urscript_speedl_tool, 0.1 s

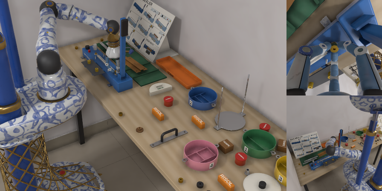R -151 1172 1890, 4 100 -5, -60 -2 -80, 17, tips 0 -17 147, 15 8 148, -13 8 147. Base. Camera 1245, 0 58 82, 100 0 0

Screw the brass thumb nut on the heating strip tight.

speedl(in_tool([0.000, 0.000, 0.000, 0.02, -0.02, -1.55]), a=5)
rq_move(220)
set_thumb([0.000, -0.011, 0.000])
set_index([0.018, 0.010, 0.005])
set_middle([0.000, 0.000, 0.000])
set_base([0.000, 0.000, 0.00])
